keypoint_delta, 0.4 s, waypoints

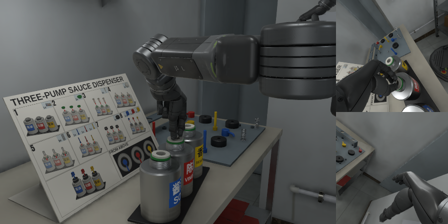R 623 50 1443, 0 100 0, -83 0 56, 96, tips 15 -12 123, 21 106 124, 4 106 125, -13 107 122, -28 104 102. L 19 257 730, -1 100 1, -30 0 -95, 6, tips 15 -34 125, 25 -56 126, 6 -55 125, -10 -41 61, -21 -40 55. Base. Camera 421, 0 27 96, 100 0 0

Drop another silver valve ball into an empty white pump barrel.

R500500500t500500500 L500500500499500496501500504t500503500i500497500m500498500r500500500l500500500 B500500500
